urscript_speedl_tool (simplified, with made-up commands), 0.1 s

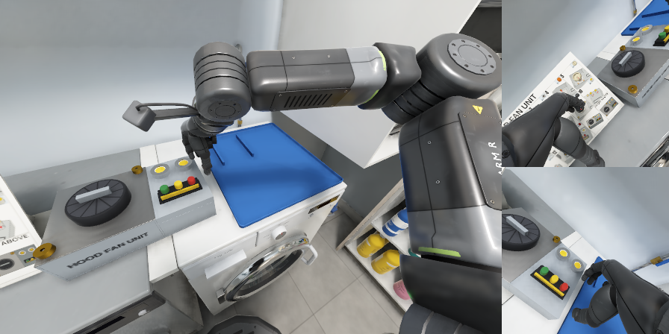R -108 263 306, -1 100 0, -58 0 81, 54, tips 15 13 125, 24 82 126, 6 82 126, -10 40 66, -22 39 59. L -487 241 25, 0 100 0, 25 0 -97, 96, tips 15 12 123, 21 -106 124, 4 -106 125, -13 -107 122, -28 -104 102. Base. Head -20 35. Camera 445, 3 67 74, 100 -5 0

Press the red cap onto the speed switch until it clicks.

right: speedl(in_tool([-0.151, -0.087, -0.032, 0.00, 0.00, 0.00]), a=5)
right: rq_move(28)
right: set_thumb([-0.001, -0.053, 0.001])
right: set_index([0.000, 0.056, 0.001])
right: set_middle([0.000, 0.055, -0.002])
right: set_ring([0.000, 0.000, 0.000])
right: set_little([0.000, 0.000, 0.000])
left: speedl(in_tool([0.004, 0.001, -0.002, 0.00, 0.00, 0.00]), a=5)
left: rq_move(0)
left: set_thumb([0.000, 0.000, 0.000])
left: set_index([0.000, 0.000, 0.000])
left: set_middle([0.000, 0.000, 0.000])
left: set_ring([0.000, 0.000, 0.000])
left: set_little([0.000, 0.000, 0.000])
set_base([0.000, 0.000, 0.00])
set_head([0.00, 0.00])
